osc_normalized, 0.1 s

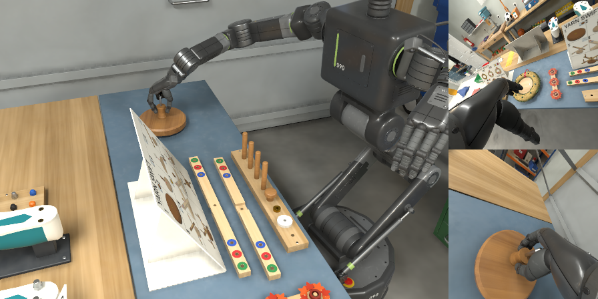R 545 -447 71, -1 0 -100, 77 -64 0, 26, tips 14 26 124, 24 66 126, 6 68 125, -10 42 56, -22 42 51. L 362 463 384, 0 0 -100, -96 -29 0, 96, tips 15 12 123, 21 -106 124, 4 -106 125, -13 -107 122, -28 -104 102. Base. Camera 990 866 852, -39 -72 -58, -88 47 0

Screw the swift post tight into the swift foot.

[-0.005, 0.002, 0.001, 0.002, 0.002, 0.277, 0.36, 0.000, 0.000, 0.000, 0.000, 0.000, 0.000, 0.000, 0.000, 0.000, 0.000, 0.000, 0.000, 0.000, 0.000, 0.000, 0.000, 0.000, 0.000, 0.000, 0.000, 0.000, -1.00, 0.000, 0.000, 0.000, 0.000, 0.000, 0.000, 0.000, 0.000, 0.000, 0.000, 0.000, 0.000, 0.000, 0.000, 0.000, 0.000, 0.000, 0.000]
